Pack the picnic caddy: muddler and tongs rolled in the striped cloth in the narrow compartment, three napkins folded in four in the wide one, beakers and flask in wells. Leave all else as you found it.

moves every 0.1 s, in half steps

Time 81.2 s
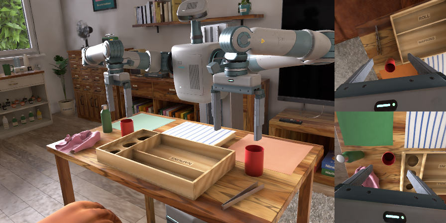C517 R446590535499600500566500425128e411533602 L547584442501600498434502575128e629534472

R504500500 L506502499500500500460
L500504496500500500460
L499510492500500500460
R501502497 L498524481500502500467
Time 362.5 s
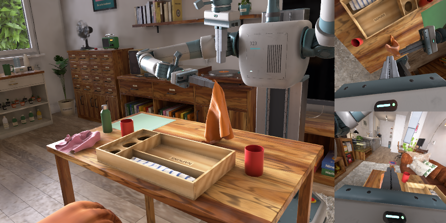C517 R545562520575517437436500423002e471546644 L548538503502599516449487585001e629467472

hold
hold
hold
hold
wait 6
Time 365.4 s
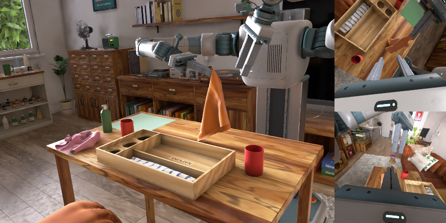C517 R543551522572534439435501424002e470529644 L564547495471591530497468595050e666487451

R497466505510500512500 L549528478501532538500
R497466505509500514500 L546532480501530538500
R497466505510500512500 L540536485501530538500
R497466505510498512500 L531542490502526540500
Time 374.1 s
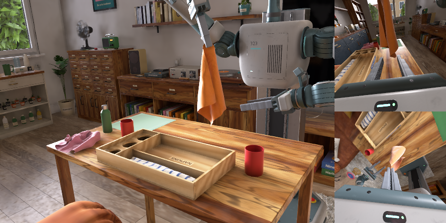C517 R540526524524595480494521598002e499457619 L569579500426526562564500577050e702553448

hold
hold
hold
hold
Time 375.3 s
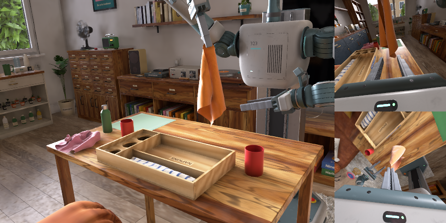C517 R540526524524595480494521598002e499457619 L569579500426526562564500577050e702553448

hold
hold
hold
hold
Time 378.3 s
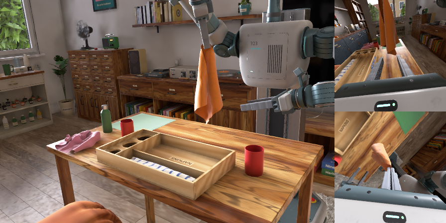C517 R538525526520590538503461592002e512456584 L569579500426526562564500577050e702553448

hold
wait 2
R498502504
hold
hold
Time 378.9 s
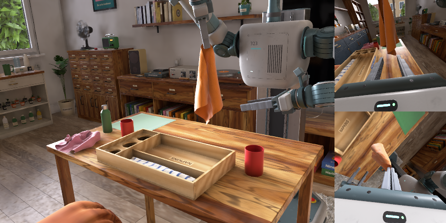C517 R538526526520590538503461592002e512456584 L569579500426526562564500577050e702553448

hold
hold
hold
hold
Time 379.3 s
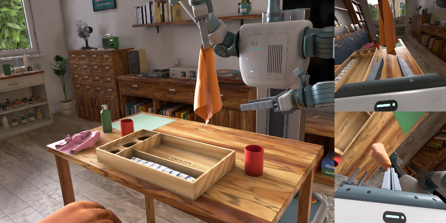C517 R538526526520590538503461592002e512456584 L569579500426526562564500577050e702553448

hold
hold
hold
hold
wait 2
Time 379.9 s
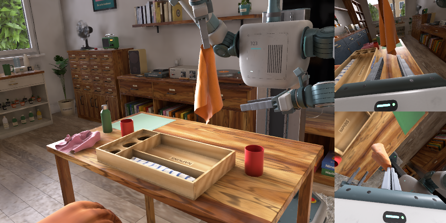C517 R538526526520590538503461592002e512456584 L569579500426526562564500577050e702553448

R498502504500502500500 L498502504500500500497
R497500505500506500500 L495502504500500500496
R492500506500512503500 L491500508499498498497
R488502507497520505500 L485500510497498497500
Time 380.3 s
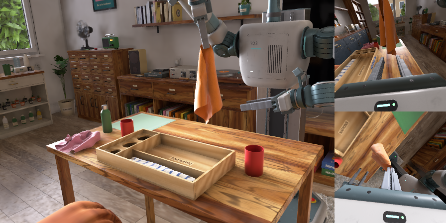C517 R537525526521591537507461592002e512456585 L568579501426526561564500577044e702553448

R482502507496528508500 L479498515496496495497
R478502508495534509500 L474498519498494494500
R474502509495538509500e491492533 L470498520498494494500
R474502509495540509500e480502535 L470500520498492494500
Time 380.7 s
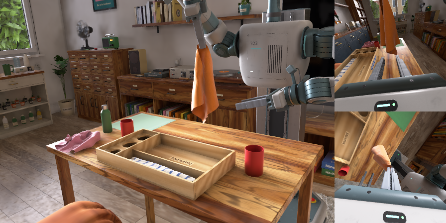C517 R534526527523593531526464590002e511454590 L564579503425529559561499579041e697550446

R472502507495542509500e470510535 L468500521496492495500
R472500507496542508500e467514535 L468498521496492495500
R472502510496542508500e475508536 L468498521496492495500
R474502509495542507500e484502537 L468498521496492495500
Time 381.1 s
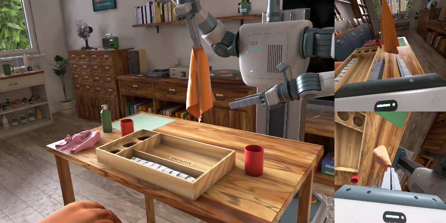C517 R529526528524594523548468582002e505456596 L558579506423532555558499582041e690543443

R474502509495542507500e482504538 L468498521496492495500
R474500509497542505500e478510536 L470498520496492495500
R474502509497542505500e480508535 L468498521497490497500
R474502509497542503500e488502536 L470498520497490497500
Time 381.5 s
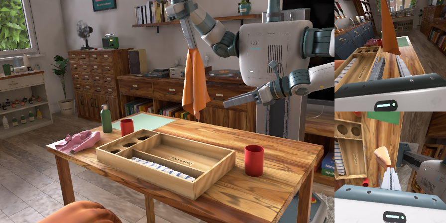C517 R525526529526595515567471568002e502457603 L553578510421534551553499584041e680529441

R474502506497542503500 L469498523497490497500
R474500509496542501500 L471498519497490497500
R475500508496542501500 L470498520497490497500
R475500508497542500500 L471498519497488497500
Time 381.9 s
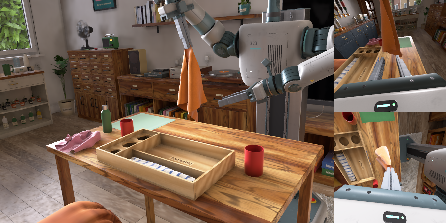C517 R520525530528596506582473551002e501457610 L548578513419536546549499587041e665512442

R474502506497542500500 L470500520497488497500
R474502506497540500500 L470500520499488498500
R474502506496540498500 L470500520497488500500
R475500508497540497500 L471500519498488501500
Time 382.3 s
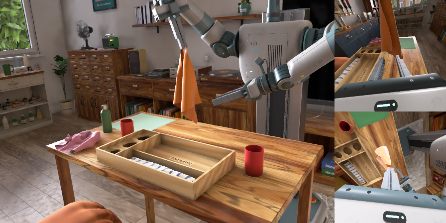C517 R516525530529596498591473531002e500457616 L543577516416537540543499591041e652502446

R479500507497536497500 L474500516498490501500
R482502507499530496500 L479500515500490500500
R490502503499520498500 L485500510
R494502502499512498500 L492500506
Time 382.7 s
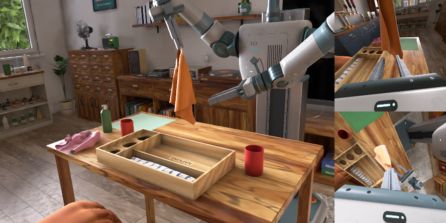C517 R513525531530595492594471516002e499457621 L539577518414537535538500593041e642497450

R498502501500506500500
hold
hold
hold
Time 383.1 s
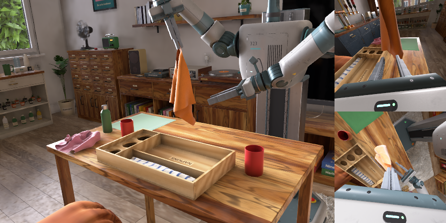C517 R512526531530595492595471514002e499457622 L539577518414537535538500593041e641497450

hold
R504500502
R506500501
hold
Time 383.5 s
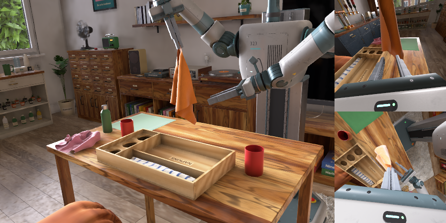C517 R513525531530595492595471514002e500457622 L539577518414537535538500593041e641497450

hold
hold
hold
hold
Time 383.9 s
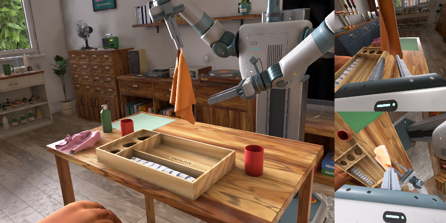C517 R513525531530595492595471514002e500457622 L539577518414537535538500593041e641497450

hold
hold
hold
hold
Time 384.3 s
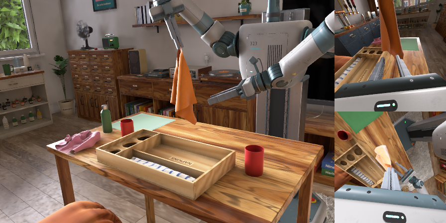C517 R513525531530595492595471514002e500457622 L539577518414537535538500593041e641497450

hold
hold
hold
hold
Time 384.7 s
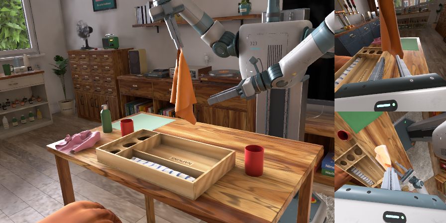C517 R513525531530595492595471514002e500457622 L539577518414537535538500593041e641497450

hold
hold
hold
hold
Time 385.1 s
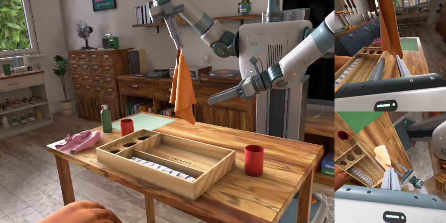C517 R513525531530595492595471514002e500457622 L539577518414537535538500593041e641497450

hold
hold
hold
hold
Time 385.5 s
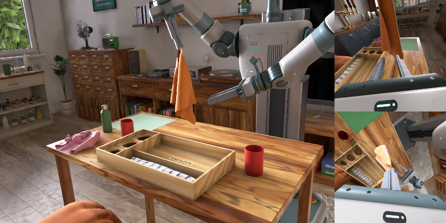C517 R513525531530595492595471514002e500457622 L539577518414537535538500593041e641497450

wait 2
L498502501
L494502505
L482504507500498500500
L471506511
L457508514500496500500
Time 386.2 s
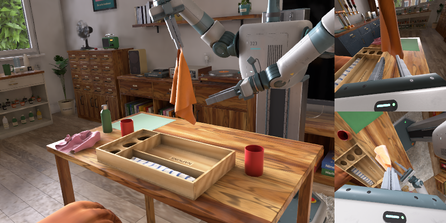C517 R513525531530595492595471514002e500457622 L537577519414537535537500593041e638496451

L447510518
L440510521498496501500
L440510521
L446508519500496500500
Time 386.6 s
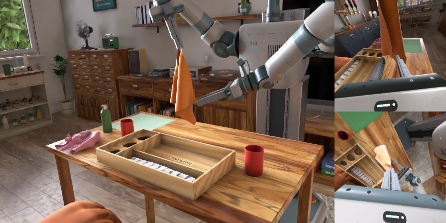C517 R513525531530595492595471514002e500457621 L527579522413537533536500593041e627496455

L455508514
L469506510
L481504508
hold
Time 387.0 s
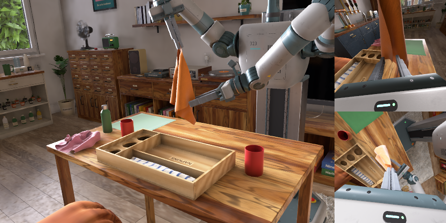C517 R513525531530595492595471515002e500457622 L521580524413538532534499594041e620497458

hold
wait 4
L504500499
hold
hold
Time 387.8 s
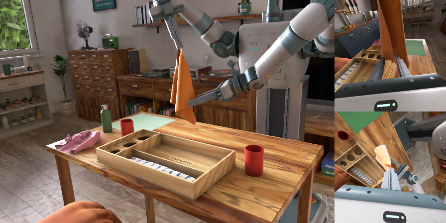C517 R513525531530595492595471515002e500457622 L520580524413538532534500594041e620497458

L503502500
hold
hold
L503502500500500500460
hold
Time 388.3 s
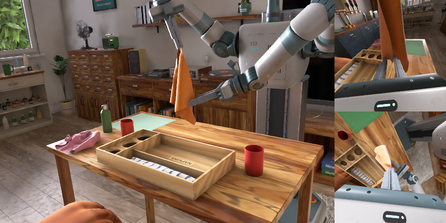C517 R513525531530595492595471514002e500457622 L520580524413538532534500594009e620497458

hold
hold
L501500502
hold
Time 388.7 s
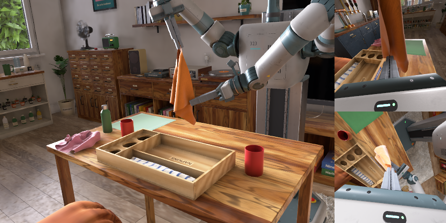C517 R513525531530595492595471515002e500457622 L520580524413538532534499594002e620497458

hold
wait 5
R503502500 L504500499
R503502500499498498500 L507498496499498498500
R503506497497496500500 L515494490495498494500
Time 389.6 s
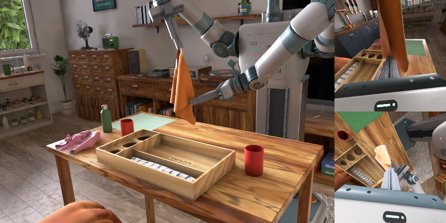C517 R513526531531595492594471515002e500457622 L521579523413538531534500594002e620496458

R503508497494492499500 L521488485491498489500
R503510497490488500500 L532484479490496485500
R503512497487486497500 L538480474489496480500
R502514496486484499500 L541476471488496476500
